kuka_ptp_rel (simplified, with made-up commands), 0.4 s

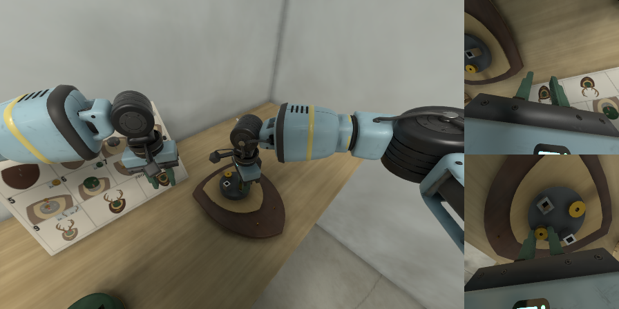R joints 117 15 -104 86 -85 77 -37, 509 -37 928, 0 0 -100, 96 30 0, 24. L joints 119 43 -93 110 95 -89 -100, 464 187 1003, 0 0 -100, -24 97 -1, 34. Torso joints 446. Base. Head 0 42. Camera 175 0 1366, 74 0 -67, 0 -100 0

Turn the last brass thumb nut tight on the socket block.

R: PTP_REL {A1 0.64, A2 -0.30, A3 -1.50, A4 0.35, A5 0.88, A6 -1.43, A7 48.64}
R: GRIP(18.9)
L: PTP_REL {A1 -0.34, A2 -0.03, A3 -0.18, A4 -0.10, A5 -0.16, A6 0.21, A7 -0.08}
SET_torso({t1 1.6})
